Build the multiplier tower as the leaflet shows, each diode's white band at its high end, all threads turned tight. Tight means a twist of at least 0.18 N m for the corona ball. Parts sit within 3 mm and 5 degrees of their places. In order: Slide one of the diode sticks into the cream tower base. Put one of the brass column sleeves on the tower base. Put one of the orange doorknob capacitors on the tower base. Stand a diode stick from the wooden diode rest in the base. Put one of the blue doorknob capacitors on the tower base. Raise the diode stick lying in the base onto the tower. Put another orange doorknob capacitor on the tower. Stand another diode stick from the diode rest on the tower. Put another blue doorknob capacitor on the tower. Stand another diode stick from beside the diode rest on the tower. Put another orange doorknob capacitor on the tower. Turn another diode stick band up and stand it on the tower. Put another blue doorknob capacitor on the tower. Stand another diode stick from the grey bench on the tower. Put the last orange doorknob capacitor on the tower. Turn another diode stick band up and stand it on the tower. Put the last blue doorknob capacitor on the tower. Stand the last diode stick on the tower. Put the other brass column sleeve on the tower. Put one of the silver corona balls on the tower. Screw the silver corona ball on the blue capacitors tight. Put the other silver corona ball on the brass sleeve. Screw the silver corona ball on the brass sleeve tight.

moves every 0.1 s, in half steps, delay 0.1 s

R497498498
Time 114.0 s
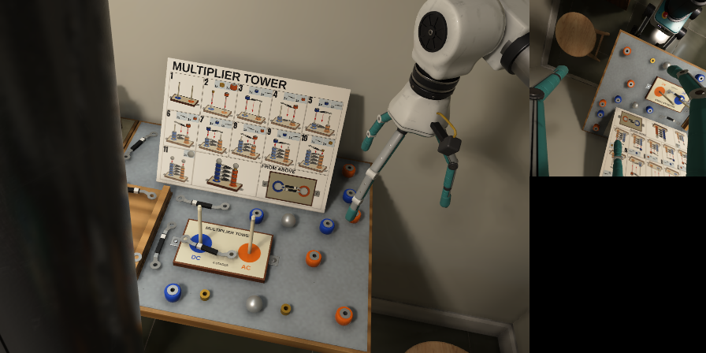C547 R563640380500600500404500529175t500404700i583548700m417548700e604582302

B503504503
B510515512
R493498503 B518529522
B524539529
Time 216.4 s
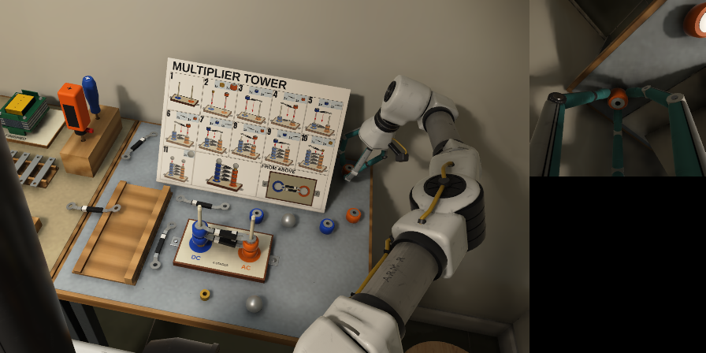C547 R574714459484597518402486484029t500480699i518511699m481511699e577628357

R514406480499486497500i488492496
R517374478499476497500
R518358471498468496500
R509350462498460496500
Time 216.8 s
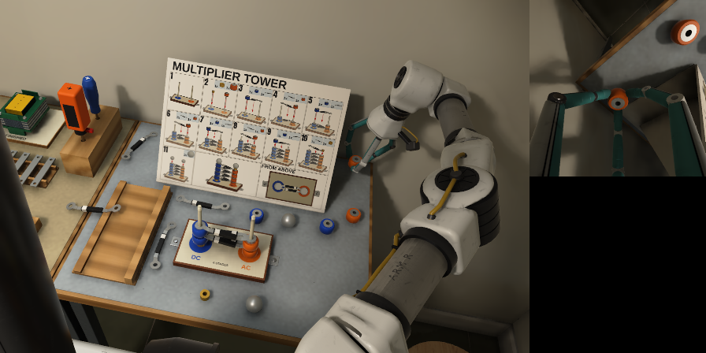C547 R576702457483597517403487478028t500481699i517511699m482511699e579620355

R495354451496454495500
R464376432496450495500
R432406415496446495500
R406444404498442496500
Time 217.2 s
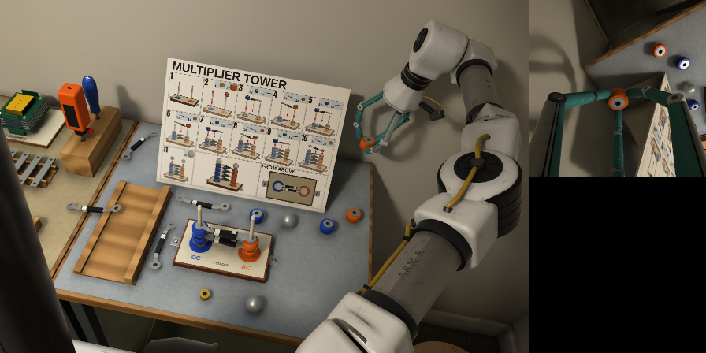C547 R576679450482598511411489456028t500481699i518511699m482511699e580609351

R390472398497440498500
R383490398497440501500e530480455
R377498399497440501500e522482464
R377500399496440502500
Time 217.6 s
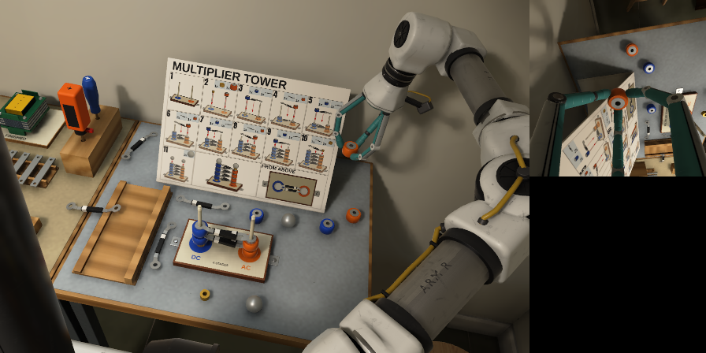C547 R560673434482598504429490430028t500481699i518511699m482511699e586603342

R377502399498440503500
R377502399497442505500
R377502399498444506500
R376502398498448506500
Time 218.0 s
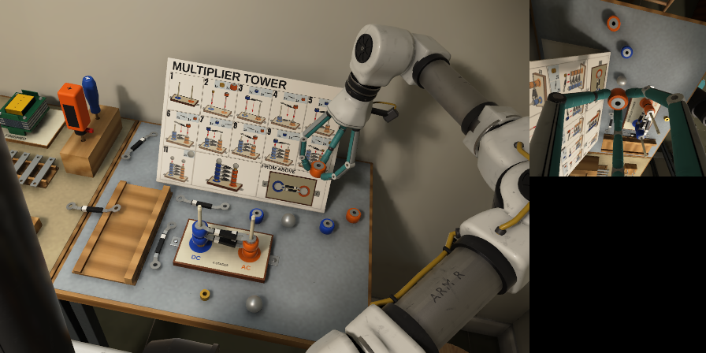C547 R541673418481598497456489411028t500481699i518511699m482511699e589600337

R376502398498452506500e498494499
R384502404498460506500e497494501
R394500413498466506500
R418500432498476503500
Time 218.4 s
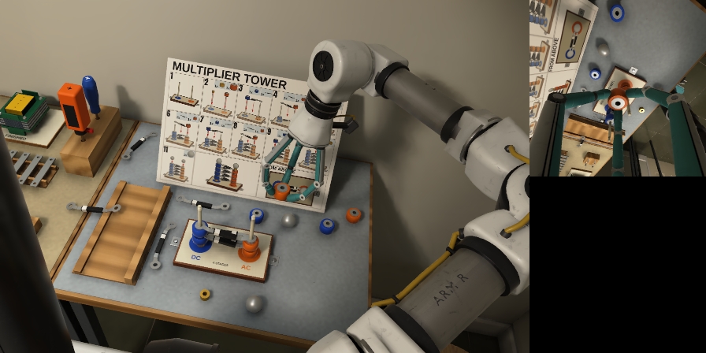C547 R521674402480598491482488402028t500481699i518511699m482511699e589599336

R443500452499484502500
R467502470499492502500t500510497i489491496m512491495
R484504484
hold
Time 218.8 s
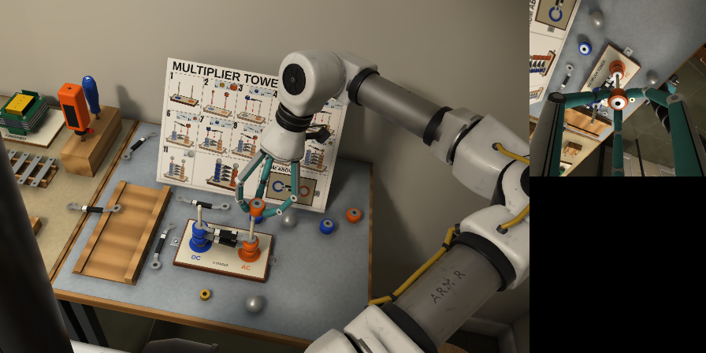C547 R511675393480597489493487401028t500481699i518511699m482511699e588598338

hold
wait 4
R497498501
hold
hold
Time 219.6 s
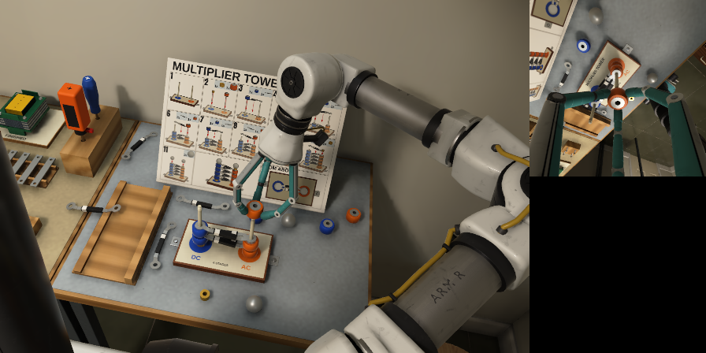C547 R510675392479597488494486401028t500480699i518510699m482511699e588599338

hold
hold
R497504498502500497500
R495510497506500495500
R495516497506500495500i488492496m510491496
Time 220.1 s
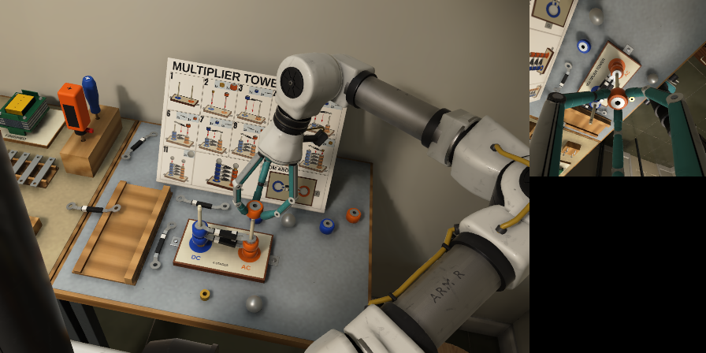C547 R510676392480597489494487401028t500480699i518510699m482511699e588599338

R495518497
R497528498
R497542498
R497568498
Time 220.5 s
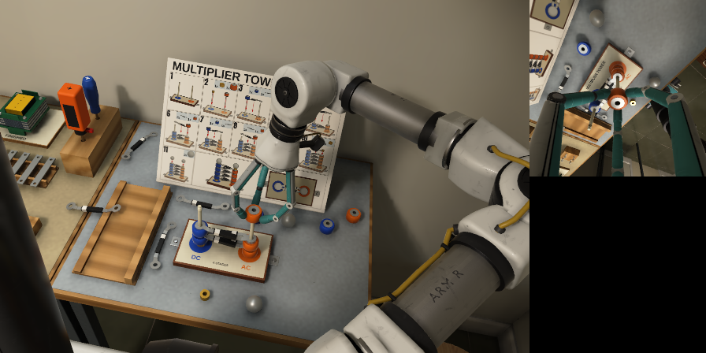C547 R510680392482598491493489401028t500480699i518510699m482510699e588599338

R497588498e503538514
R498584496e505536511
R497564498e502524508
R497540498e505518503
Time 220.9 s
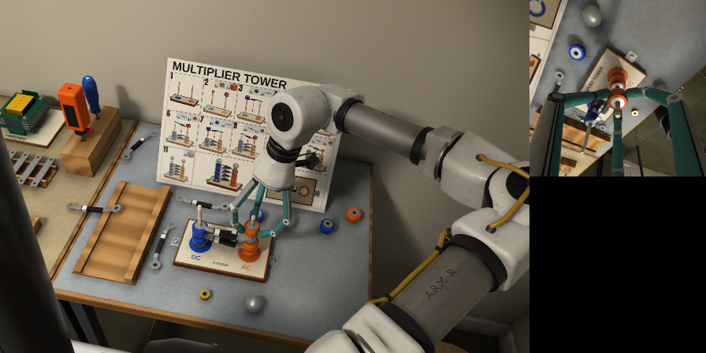C547 R510693392482598491493489401028t500480699i518510699m482510699e588604340

R497522498
R498512499
hold
hold
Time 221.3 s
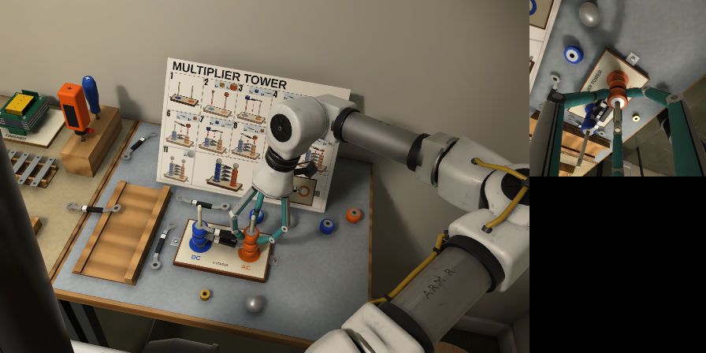C547 R510697392481598491493489401028t500480699i518510699m482510699e588606341

hold
Rt500508498i491494497m508493497
Rt500503499i497498499m503498499
Rt500499500i501500500m499500500
R497496498t500499500i501500500m499500500
R497484498t500498500i502501500m499501500
R497466498500498500500t500498500i502501500m498501500
R497430498503490499500t500495500i504502500m496502500
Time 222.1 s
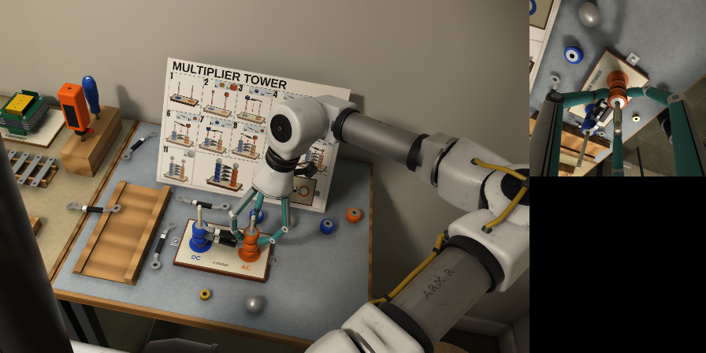C547 R510697392481598491493489401032t500478699i520511699m480511699e588606341

R497398498506480499500t500495500
R487370498508466498500i503502500e489448488
R471358500512454496500
R434376501515442496500m499501501
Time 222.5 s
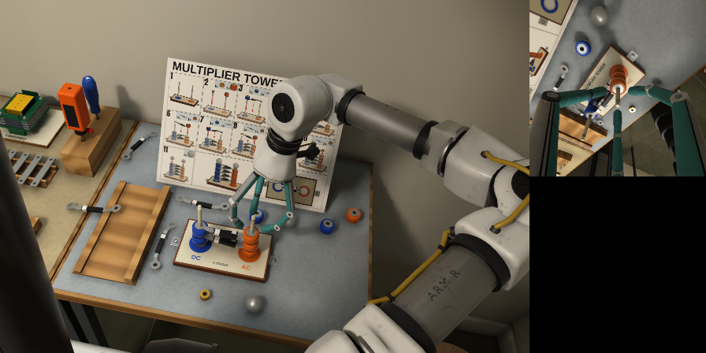C547 R509683392482598492502492400042t500473699i524513699m476513699e588601339

R397410505515432496500
R367456506513426495500
R351494509515424493500e395478586
R346522509515422493500e387488587
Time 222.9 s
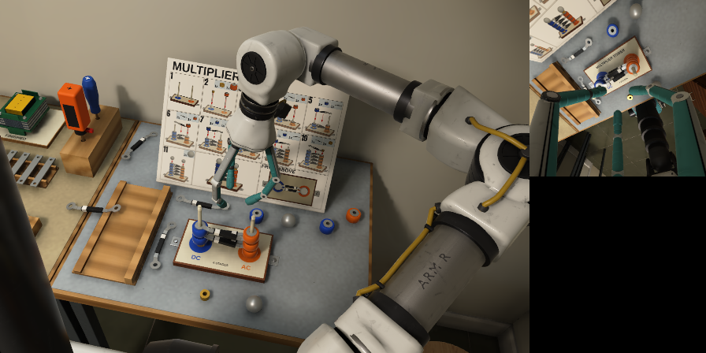C547 R497667393487599494536499407044t500472699i524514699m475514700e578592346

R347540507515420493500
R359564508515420493500
R377590506512422493500
R409618506510426492500
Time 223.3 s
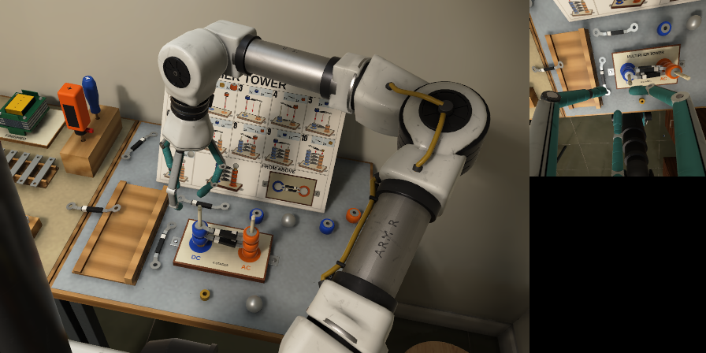C547 R473673395494600498573503431044t500472699i524514699m475514700e558591360

R442636504509430494500e439566553
R469640503507440493500e461566539
R486632500506450495500e469564532
R494606498505464496500
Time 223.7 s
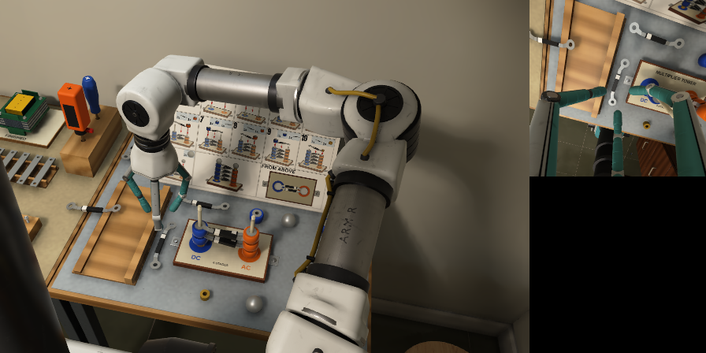C547 R462693397498600501594502465044t500472699i524514699m475514700e546600370

R497576498504478498500
R497542498
R498520499
R498506499500498500500
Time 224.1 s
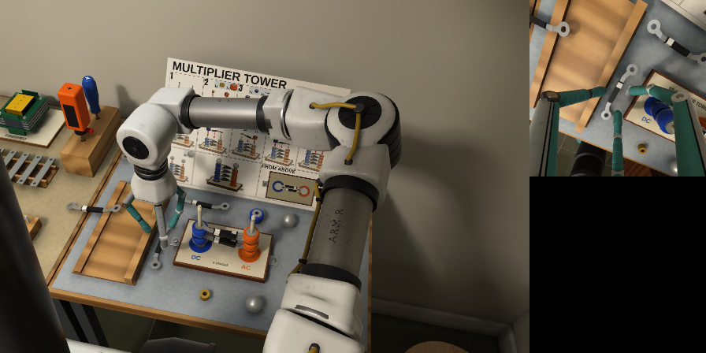C547 R462707397500600503598500480044t500472699i524514699m475514700e543607373

hold
hold
hold
R498512503t500502501i499499501m503498500
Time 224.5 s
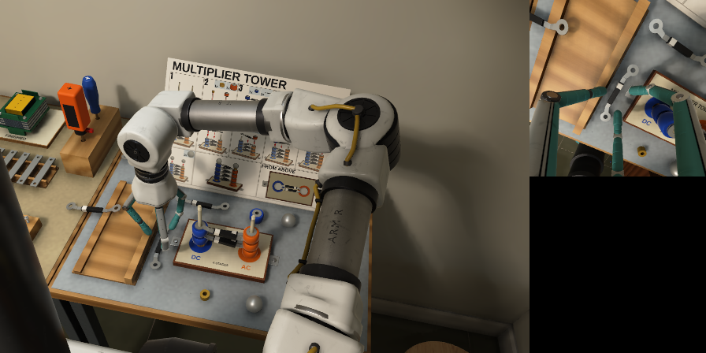C547 R462708397500600502598500481044t500472699i524514699m475514700e543608373

R498524506500498500500t500504501i497498501m505497500
R498534506t500504500i496498500
R501538506499498497500t500504501i495497500m505497500
R504544505t500502501i495497500m505497500
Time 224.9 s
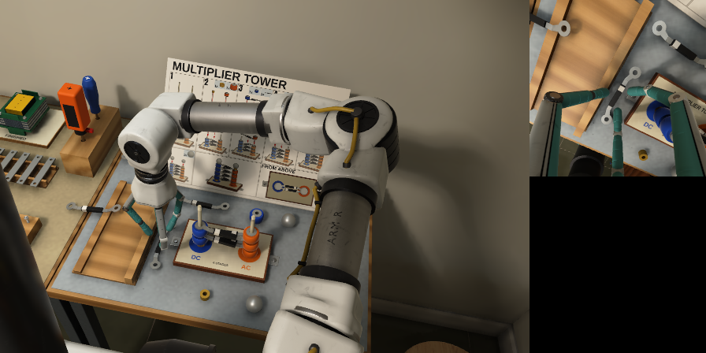C547 R460710398498600503598502482033t500478698i521512700m480512700e543609373

R508546503t500501502i495498500m505497500
Ri495497500m505497500
R513544502i495497500m505497500
Ri495497500m505497500
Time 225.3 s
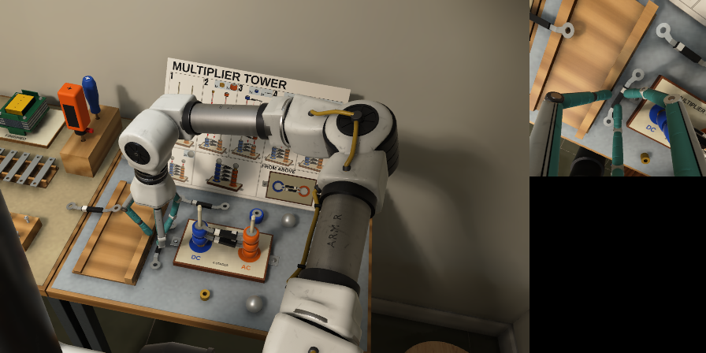C547 R459710398497600503598504483021t500482696i515508700m487508700e543611374

Ri495497500m505497500
Ri495497500m505497500
Ri495497500m505497500
Rt500493504i495497500m505497500
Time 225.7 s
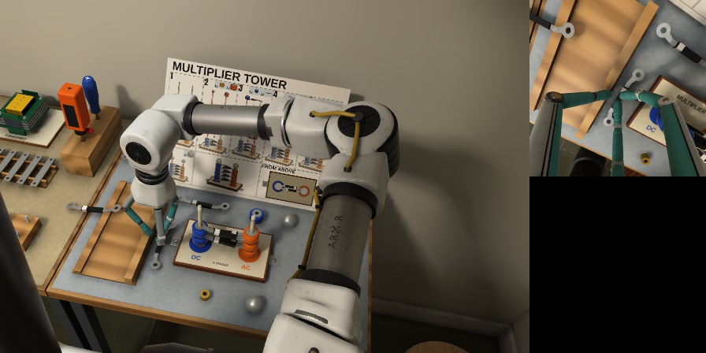C547 R459710398496600503598504483010t500482696i508505700m493504700e544611374

Ri495497500m504498500
Rt500495503i497498498m504498498
Rt500501502i492496496m509495496
Rt500505501i487493494m514493494
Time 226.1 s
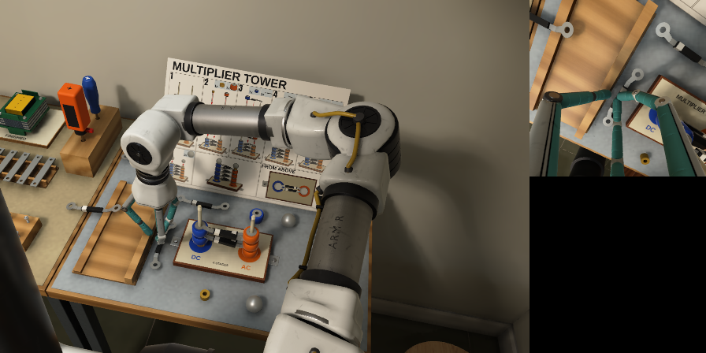C547 R460710398496600503598504483007t500481695i506502699m496501700e544611373

Rt500506501i486494494m514494494
hold
Rt500504502i487497495m513497494
Ri488497495m512498495
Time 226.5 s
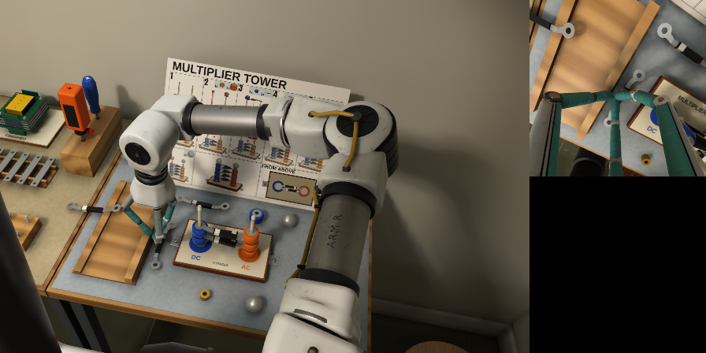C547 R459711398496600503598504483005t500484694i505498698m497496698e544611374

Rm512498495
Rm511498495
Ri489498495
hold
Rm510499495
Ri490498496
hold
hold
Ri491499496m509499496
hold
hold
Ri492499497
Rm508498497
hold
hold
Ri493499497
Rm507499497
hold
hold
hold
Ri494499497
hold
Rm506499497
hold
hold
Ri494499498
hold
Ri495499498
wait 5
R516526501t500502502i497500498m502500498
R516512501t500498504i508506502m491506502
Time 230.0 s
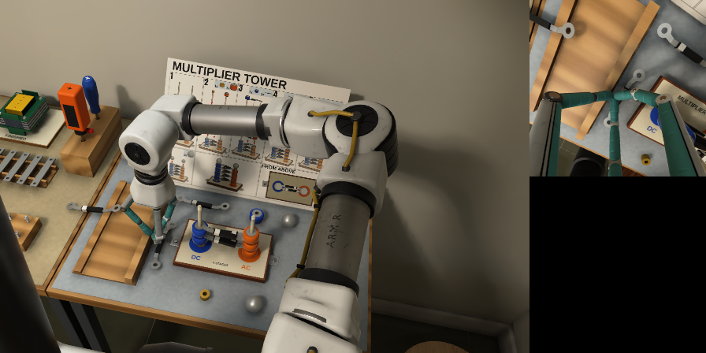C547 R459711398496600503598504483007t500484694i505496696m496495696e544611374

R516500501t500494505i520513504m479513504
R513488502t500494504i521514504m478515504
R507484500t500495503i512509502m487510502
R501480498t500497502i502504501m497505501
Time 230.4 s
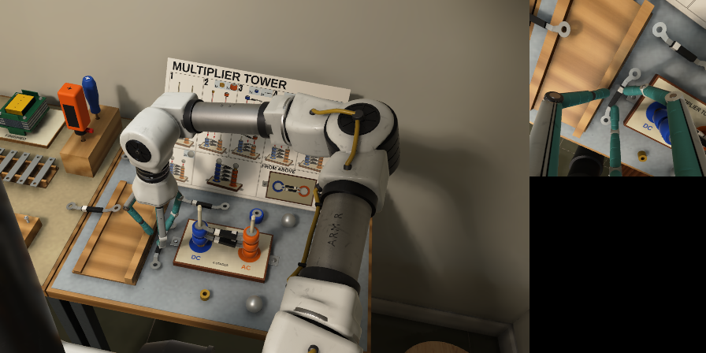C547 R461710398498600502598502483034t500477699i523508699m478507699e544610373

Rt500499500i498501500m501502500
Rt500501500m502501500
Ri498500500m502500500
R498498499t500501500i498500500m502500500
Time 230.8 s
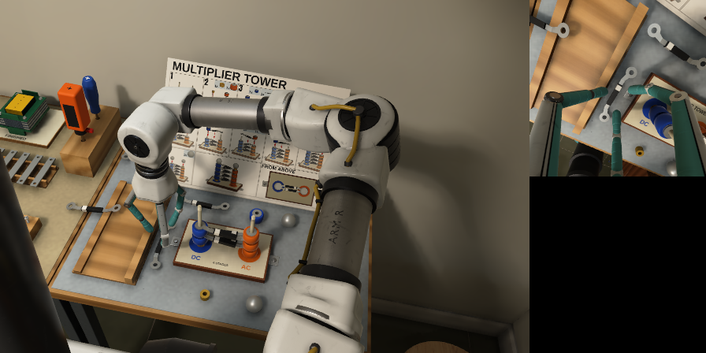C547 R462707398500600502598500482041t500475700i525512700m475513700e543608373

Rm502500500
hold
R498500499500502500500t500497500i502501500m499501500
R503500507500508500500t500496500i502502500m497502500
R511500515499518502500
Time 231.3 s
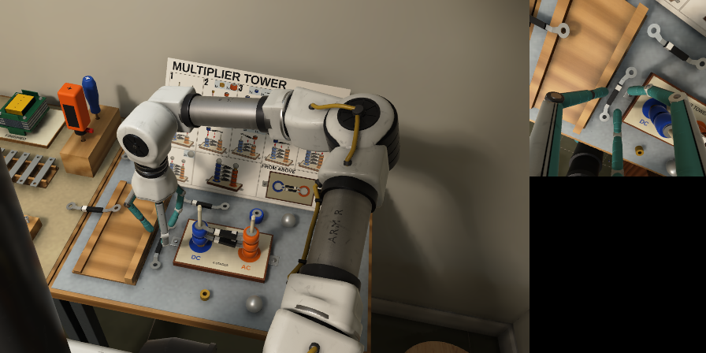C547 R462707398501600502598500482039t500475700i523512700m477513700e543608373

R521502529499540502500m500501500
R529502542499562502500e516498494
R534502550501586503500
R538502555501600503500
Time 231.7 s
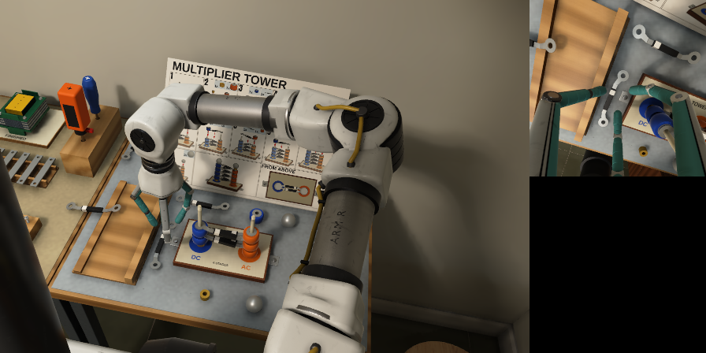C547 R465707402500600502594500465044t500472700i525514700m475514700e545608373

R538502555499610502500
R538502555498612503500
R538502555498614503500
R538504555499612502500
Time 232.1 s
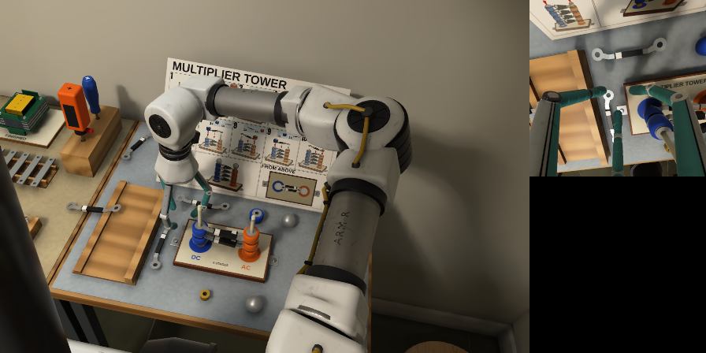C547 R471708411499600501559501419044t500472700i525514700m476514700e547608372

R538502555499606502500
R537502552499594502500e502504501
R533502544499572502500e502504501
R525500534500550500500
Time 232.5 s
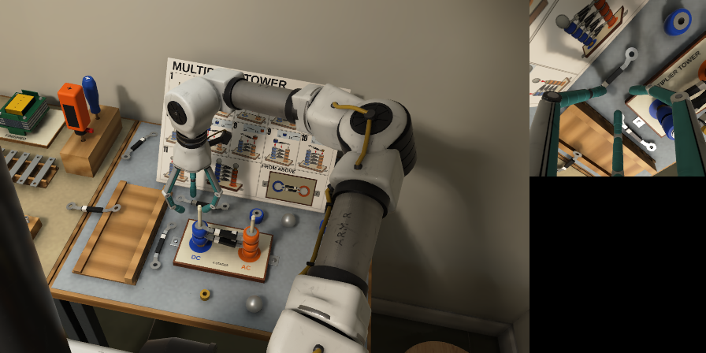C547 R477708420498600500504500400044t500472700i525514700m476514700e548609371

R514500519500528500500
hold
R501498503
hold
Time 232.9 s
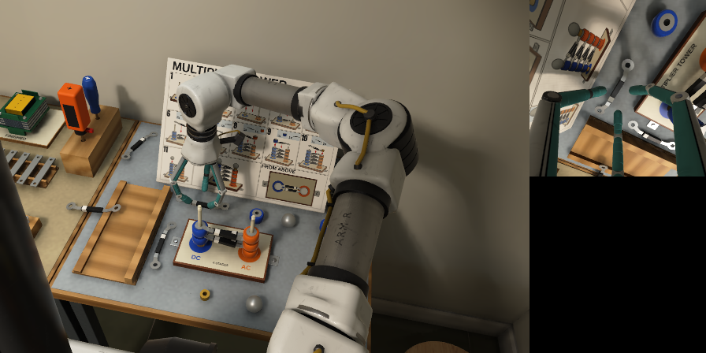C547 R480709424498600500482500402044t500472700i525514700m476514700e548608371

hold
hold
R496512499t500504500i497499500m503498500
R496524499t500506500i495497500m505497500
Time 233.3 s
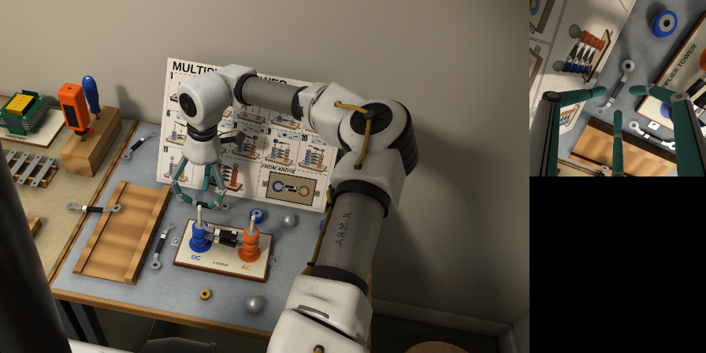C547 R481709425498600501482500402044t500472700i525514700m476514700e548608371

R496534499t500506500i495497500
R497534501t500506500i495497500m505497500
R498528499t500506500i495497500m505497500
R497520498t500506500i495497500m505497500
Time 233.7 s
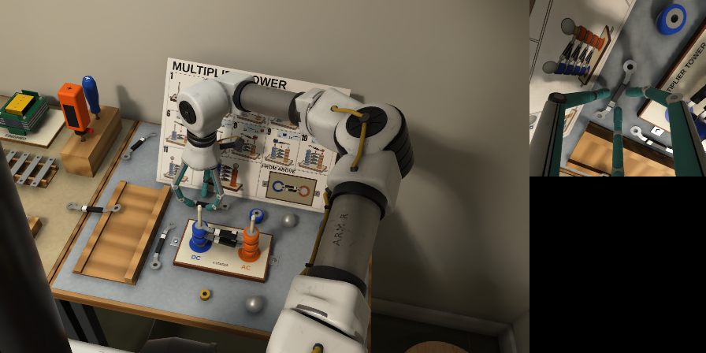C547 R480714425498600501482500402028t500481700i518510700m482511700e548611372

R497512498t500506500i495497500m505497500
Rt500506500i495497500m504497500
Rt500506500i495497500m505497500
Rt500501500i495497500m501499500
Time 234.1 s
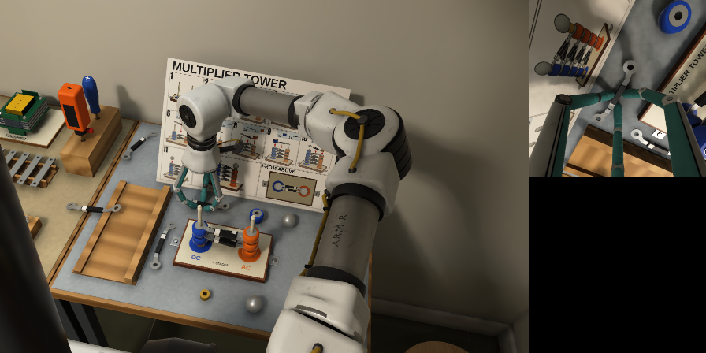C547 R480715425498600501482500402016t500487700i513508700m487508700e547612373

Rt500501499i495497499
Ri494496499
R498502499t500506498i496497498m505496498
R498490499t500512496i490494496m513492495
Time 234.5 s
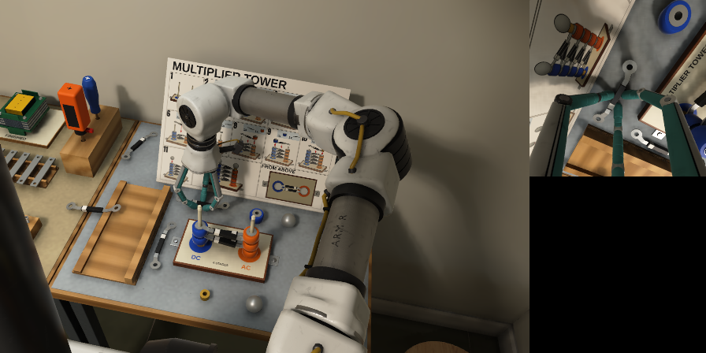C547 R480716425498600501482500402014t500487700i511507700m488508700e547612373

R498474499498498499500t500518494i484489493m519488492
R497446498499478497500t500520493i482487492m518487492
R497426498499454497500i487487493m512487494
R497416498498424496500t500518493m510486494
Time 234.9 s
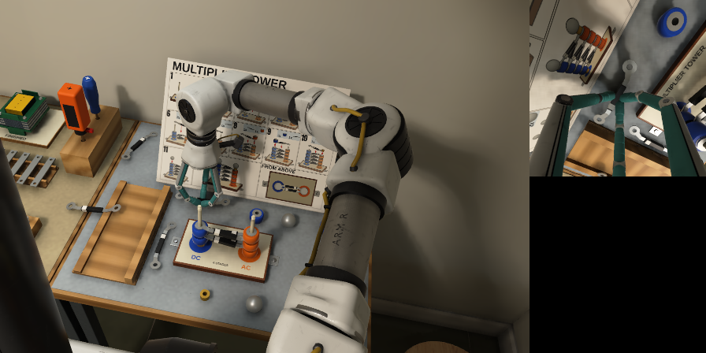C547 R480711425499600500487500401005t500489699i505506698m496507698e547611372

R498416496496404495500t500517494i489487494m509486494
R498420496496390495500i490486494m508486495e493474495
R500426493496386495500
R502430489495382494500i491486495m508486495
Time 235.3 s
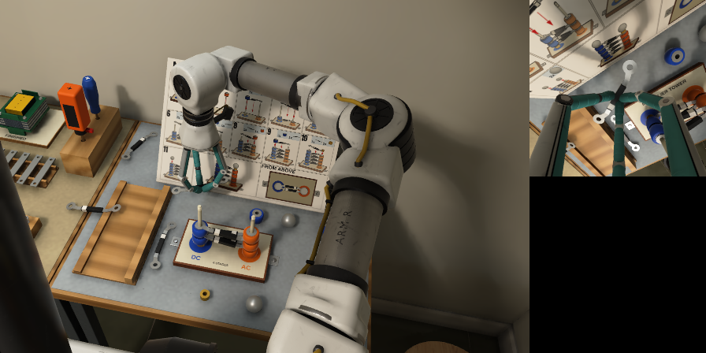C547 R480698425502600499538498408005t500489700i506506698m495506698e547606371

R506436485493382495500i492486495m507486495
R508440481491382496500t500517494
R510444475491382496500i493487495m506486496
R514450469489382498500t500517494i494487496m505487496
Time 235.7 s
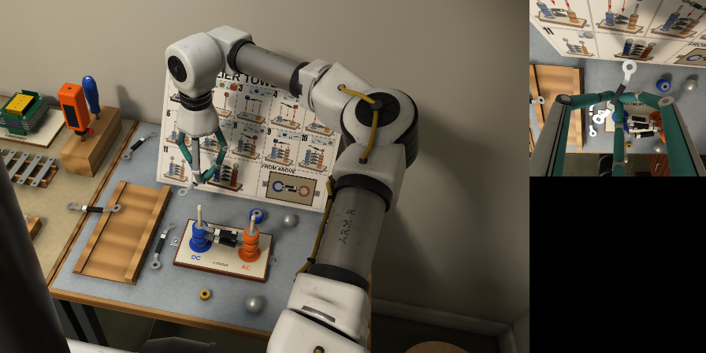C547 R482688422505600497586494450005t500488700i506505698m495506698e547603370

R516456462488382497500e518486491
R519462458487382498500
R520466456487382498500t500516494i496487496m503487496
R524472451484382499500
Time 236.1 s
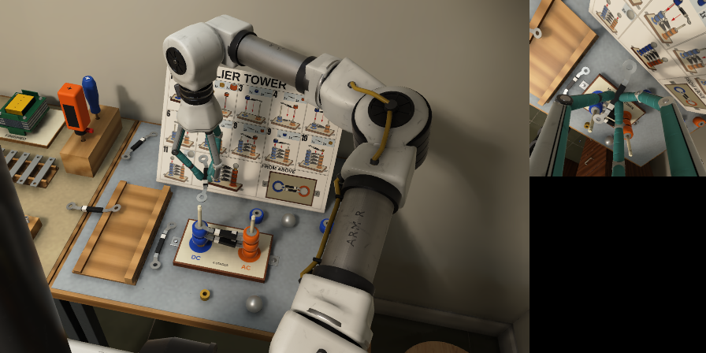C547 R485681417509600496599492513006t500488700i506505698m495506698e550601368

R526478448484382499500
R528482442481382499500t500519493i494486495m504486496e537504484
R530484438481384499500t500520492i493485494m506485495e541504482
R531484437480392501500e542504481
